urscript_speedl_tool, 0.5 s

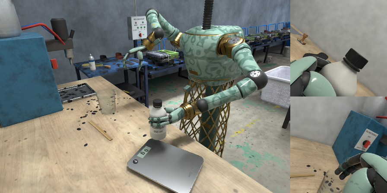R -69 227 801, -19 93 -32, -98 -18 6, 46, tips 12 10 104, 18 68 105, 4 69 105. L 17 341 549, -97 10 23, 23 0 97, 42, tips 16 -13 103, 18 -67 104, 3 -67 105. Camera 473, -2 43 90, 100 4 0

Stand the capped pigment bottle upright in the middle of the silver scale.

speedl(in_tool([0.001, 0.000, 0.000, 0.00, 0.00, 0.00]), a=5) # right
rq_move(110) # right
set_thumb([0.000, 0.000, 0.000]) # right
set_index([0.000, 0.000, 0.000]) # right
set_middle([0.000, 0.000, 0.000]) # right
speedl(in_tool([-0.030, -0.172, -0.071, 0.00, 0.00, 0.00]), a=5) # left
rq_move(169) # left
set_thumb([0.000, 0.000, 0.000]) # left
set_index([0.000, 0.000, 0.000]) # left
set_middle([0.000, 0.000, 0.000]) # left
